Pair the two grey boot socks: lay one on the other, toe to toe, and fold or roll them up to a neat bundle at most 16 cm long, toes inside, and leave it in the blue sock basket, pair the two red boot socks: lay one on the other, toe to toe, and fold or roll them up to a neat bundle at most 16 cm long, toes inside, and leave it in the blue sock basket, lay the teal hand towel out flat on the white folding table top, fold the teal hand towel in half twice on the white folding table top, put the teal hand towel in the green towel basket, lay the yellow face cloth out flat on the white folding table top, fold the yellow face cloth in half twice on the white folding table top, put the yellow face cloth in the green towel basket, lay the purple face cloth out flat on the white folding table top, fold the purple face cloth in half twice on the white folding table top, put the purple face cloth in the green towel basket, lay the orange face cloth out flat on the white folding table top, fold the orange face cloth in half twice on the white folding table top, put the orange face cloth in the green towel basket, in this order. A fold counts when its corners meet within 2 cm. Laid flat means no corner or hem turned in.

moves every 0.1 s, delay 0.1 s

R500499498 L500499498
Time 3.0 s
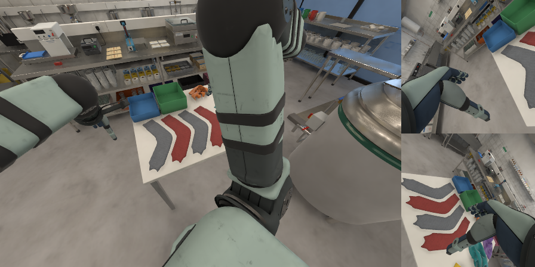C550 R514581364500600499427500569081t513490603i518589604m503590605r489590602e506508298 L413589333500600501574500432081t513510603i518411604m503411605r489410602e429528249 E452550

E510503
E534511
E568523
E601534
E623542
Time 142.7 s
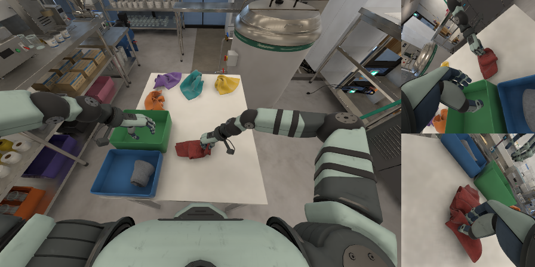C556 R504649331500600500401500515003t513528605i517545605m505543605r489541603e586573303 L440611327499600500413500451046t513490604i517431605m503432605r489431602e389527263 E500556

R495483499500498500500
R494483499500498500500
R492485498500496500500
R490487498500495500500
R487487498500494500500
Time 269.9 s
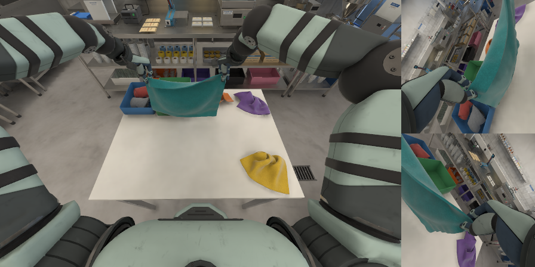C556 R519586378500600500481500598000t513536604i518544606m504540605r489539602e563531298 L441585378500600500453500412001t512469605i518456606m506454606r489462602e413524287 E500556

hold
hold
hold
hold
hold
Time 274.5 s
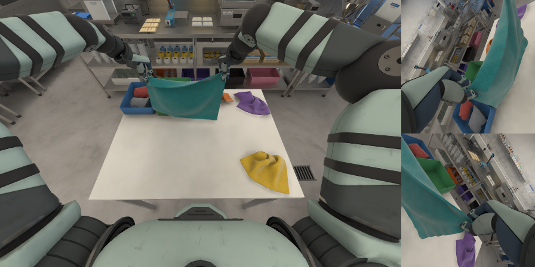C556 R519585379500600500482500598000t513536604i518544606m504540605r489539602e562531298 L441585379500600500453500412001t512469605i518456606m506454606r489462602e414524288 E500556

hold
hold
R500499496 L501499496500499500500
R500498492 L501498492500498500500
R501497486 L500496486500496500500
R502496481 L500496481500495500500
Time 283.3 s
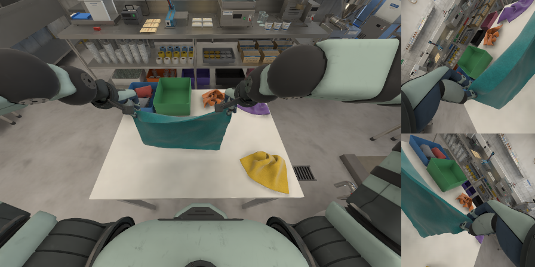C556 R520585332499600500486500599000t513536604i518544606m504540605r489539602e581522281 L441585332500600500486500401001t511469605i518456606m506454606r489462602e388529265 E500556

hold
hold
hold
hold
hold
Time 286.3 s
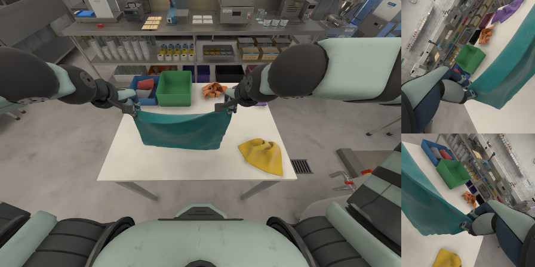C556 R520585332499600500486500599000t513536604i518544606m504540605r489539602e581521280 L441585332500600500486500401001t511469605i518456606m506454606r489462602e388529265 E500556

hold
hold
hold
hold
hold
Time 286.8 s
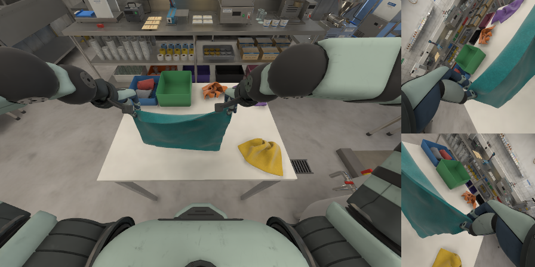C556 R520585332499600500486500599000t513536604i518544606m504540605r489539602e581521280 L441585332500600500486500401001t511469605i518456606m506454606r489462602e388529265 E500556

hold
hold
hold
hold
R501500496 L501500495
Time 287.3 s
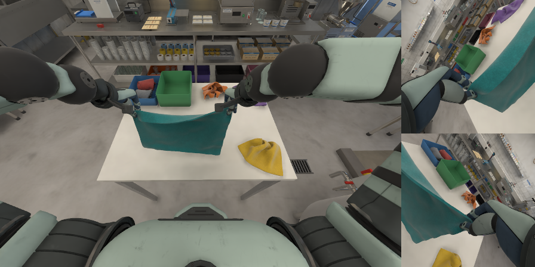C556 R520585332499600500486500599000t513536604i518544606m504540605r489539602e581521280 L441585332500600500486500401001t511469605i518456606m506454606r489462602e388529265 E500556

R501502492500499500500 L501501491
R501504487 L500503485500501500500
R501506484500498500500 L500506481500502500500
R501510485 L501511482500503500500
R500513489500498500500 L501516488500503500500e491513502
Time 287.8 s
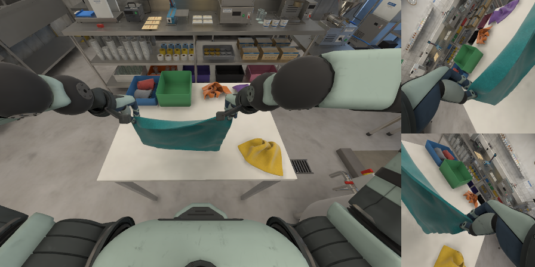C556 R520588327500600500484500599000t513536604i518544606m504540605r489539602e582521279 L441587326500600500484500401001t511469605i518456606m506454606r489462602e385531262 E500556

R501517494 L501522494500503500500e490519509
R501519497 L500526497
R501519501 L500525500500501500500
R500516504500501500500 L501521503
R501515511 L501517510
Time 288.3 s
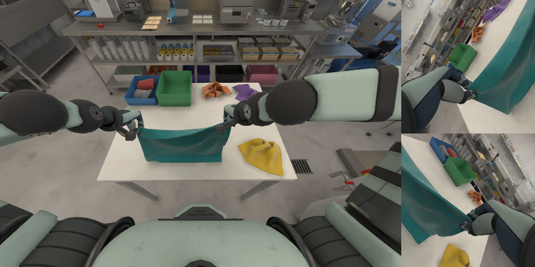C556 R520597326500600500482500598000t513536604i518544606m504540605r489539602e582523281 L441599324500600500481500402001t511469605i518456606m506454606r489462602e382538265 E500556

R500514519500502500500 L501514518500499500500
R500514525 L501513524
R500514527501501500500 L501513525500498500500
R501515525501501500500 L500514523
R501515521501502500500e496515516 L500514520
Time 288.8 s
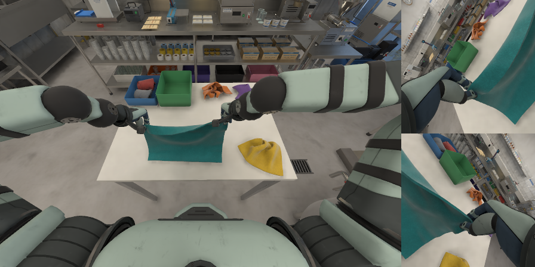C556 R520605337500600500485500599000t513536604i518544606m504540605r489539602e579528289 L441608335500600500483499401001t511469605i518456606m506454606r489462602e385539272 E500556

R500515519 L500515518
R500516519 L501516518501499499500
R500517519500501500500 L501516518
R500517519 L501516518
R500517518501501501500 L501517518500499500500
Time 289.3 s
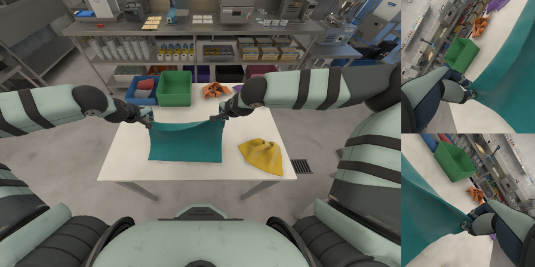C556 R520614348500600500487500599000t513536604i518544606m504540605r489539602e577535296 L441616345500600500484500401001t511469605i518456606m506454606r489462602e388542280 E500556

R501518518501501501500 L500517518
R501518518 L501517517
R500517518500501500500 L501517517
R500517518 L501516517501499500500
R500517518501501500500 L500516517
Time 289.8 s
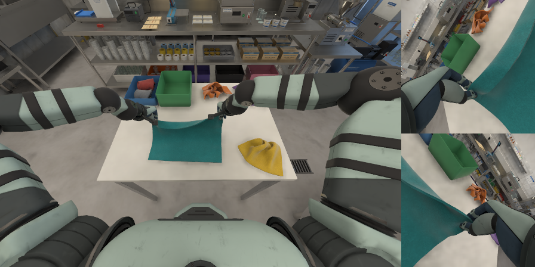C556 R520624358500600500489500599000t513536604i518544606m504540605r489539602e573542301 L441626355500600500485500401001t511469605i518456606m506454606r489462602e392546288 E500556

R500517518501502500500 L500516517500499500500
R500517518 L501515517
R500517519500502500500 L501515518
R500516519500503500500 L501515518
R500516519501503500500 L500514518
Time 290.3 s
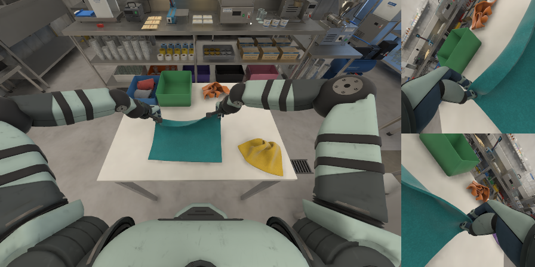C556 R520633369500600500492500600000t513536604i518544606m504541605r489539602e568549306 L441635365500600500486500401001t511469605i518456606m506454606r489462602e397551295 E500556

R500515519501502501500 L501513517
R500516519501503500500 L501514517
R501516519501503500500 L501514517
R500514517500502500500 L500512515
R500511515500502500500 L500510513
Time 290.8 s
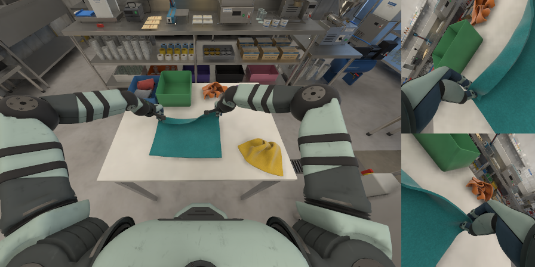C556 R520642379500600500497500600000t513536604i518544606m504541605r489539602e562557310 L441643374500600500486500401001t511469605i518456606m506454606r489462602e403556301 E500556

R500508510 L500507509
R500505505501501500500 L501503505
hold
L501499499
R501499499
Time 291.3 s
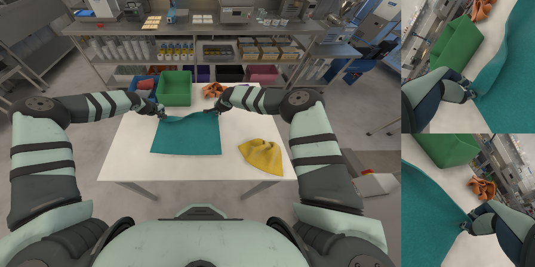C556 R519646383500600500499500600000t513536604i518544606m504541605r489539602e557561311 L441645378500600500486500401001t511469605i518456606m506454606r489462602e406559303 E500556

hold
hold
hold
L500499499
hold
Rt504528484i497480490m500494496r500503501 Lt506468483i498517491m498510494r500497501
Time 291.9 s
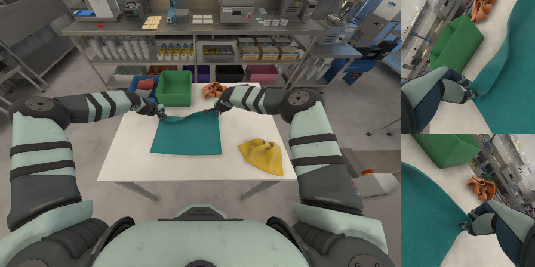C556 R520646383500600500499500600000t513536604i518544606m504541605r489539602e557562312 L441646378500600500486500401001t511469605i518456606m506454606r489462602e406559303 E500556

R501499500t501505496i499501499m500509500r499516502 L500499500t503491496i500499499m497495499r498484502
R501499501t499479501i499520500m500522501r499530502 L500499501t502517500i500481500m498482500r499472501
Rt500471501i500526500m500526501r500526500 L501499501t502525500i499477500m498479499r500472499
R500499500t500469501i499521499m501520500r501515498 L501499501t502528500i499477499m499481499r501482498
R500499500t500484500i500513499m501513499r501507498 L500499501t500514499r502491498
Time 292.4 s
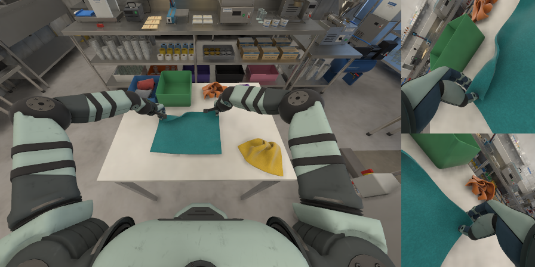C556 R520645384500600500499500600023t513523605i518559607m503559606r488563605e557562312 L441646379500600500486500401026t513479605i518442606m504440606r488438604e406559304 E500556

R500499500t500495499i500504499m501506499r501504498 L500499501i500495500
R501499500m500503500 L500499501t499499500i500499500m500499500
R501499501500500501500t500501500
Rr500501500 L501499500
R501499500 L501499501
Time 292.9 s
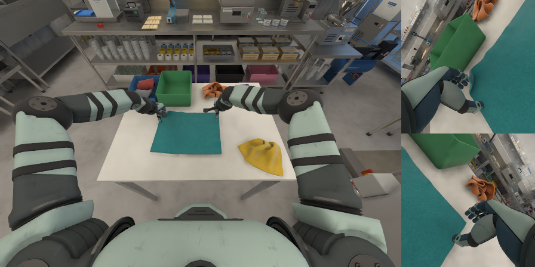C556 R520645385500600500499500600051t513508604i518571605m504571605r490570602e557562312 L441645380500600500486500401051t512492604i517429605m503429605r490429602e407560304 E500556

R501499500 L500498501
R500499501 L500498501
R500499501 L500499501
L500499501
R501499500 L500499501
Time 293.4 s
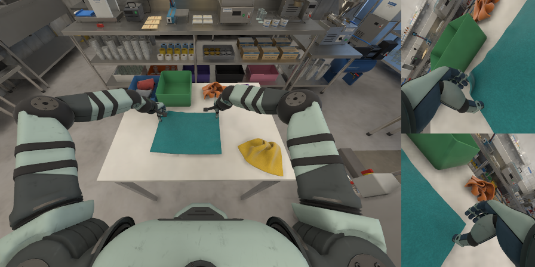C556 R520645386500600500499500600050t513508604i518571605m503571605r490571602e556562312 L441645381500600500486500401050t512492604i517429605m503429605r490429602e407560304 E500556

R501498500
hold
hold
hold
R501496500500501500500t500498500i500502500m500502500r500502500e500504500 L500496502t500502500i500498500m500498500r500498500
R501492501 L499491506
